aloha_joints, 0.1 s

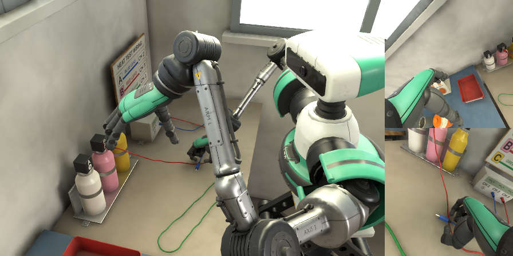R joints 19 92 -61 126 9 -34 102, 361 -321 21, 4 21 -98, 97 -23 -1, 15, tips 17 26 106, 17 68 108, 6 44 74, -10 40 66, -21 39 60. L joints 112 44 -50 96 76 -116 44, 461 205 569, 0 0 -100, -100 0 0, 96, tips 15 12 123, 21 -106 124, 4 -106 125, -13 -107 122, -28 -104 102. Torso joints 273. Base. Camera 338 723 989, 4 -80 -60, -100 -5 0
[1.947, 0.762, -0.880, 1.674, 1.333, -2.018, 0.768, 1.00, 0.015, 0.012, 0.123, 0.021, -0.106, 0.124, 0.004, -0.106, 0.125, -0.013, -0.107, 0.122, -0.028, -0.104, 0.102, 0.338, 1.603, -1.064, 2.206, 0.156, -0.586, 1.773, 0.16, 0.017, 0.026, 0.106, 0.017, 0.068, 0.108, 0.006, 0.044, 0.074, -0.010, 0.040, 0.066, -0.021, 0.039, 0.060, 0.273, 0.000, 0.000, 0.000]

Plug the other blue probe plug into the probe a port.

[1.946, 0.762, -0.880, 1.674, 1.333, -2.018, 0.768, 1.00, 0.015, 0.012, 0.123, 0.021, -0.106, 0.124, 0.004, -0.106, 0.125, -0.013, -0.107, 0.122, -0.028, -0.104, 0.102, 0.341, 1.580, -1.060, 2.193, 0.165, -0.600, 1.756, 0.16, 0.017, 0.026, 0.106, 0.017, 0.068, 0.108, 0.006, 0.043, 0.074, -0.010, 0.040, 0.066, -0.021, 0.039, 0.059, 0.273, 0.000, 0.000, 0.000]
